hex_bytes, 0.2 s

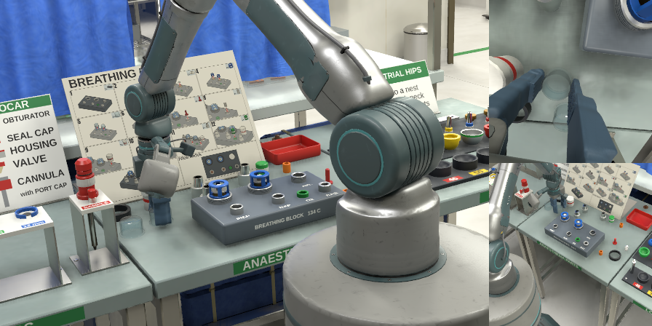R -209 654 1519, 0 100 0, 28 0 -96, 45. Base. Camera 673, -2 34 94, 100 6 0

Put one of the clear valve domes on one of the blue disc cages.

80980779B8008008008B5800800800
